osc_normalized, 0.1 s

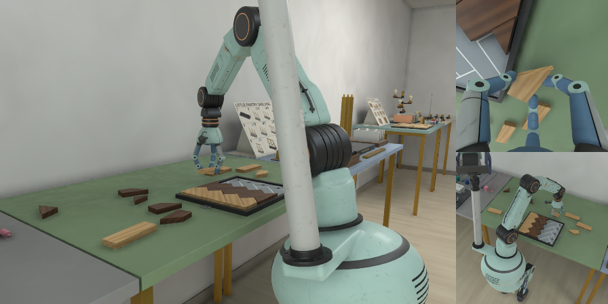R 441 -188 851, 1 0 -100, 99 -13 1, 44, tips 0 -37 147, 21 16 145, -22 16 145. Base. Camera -373 793 1130, 59 -79 -17, -80 -60 2

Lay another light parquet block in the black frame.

[-0.043, -0.001, -0.005, -0.002, 0.000, -0.321, 0.59, 0.000, 0.000, 0.000, 0.000, 0.000, 0.000, 0.000, 0.000, 0.000, 0.000, 0.000, 0.000]
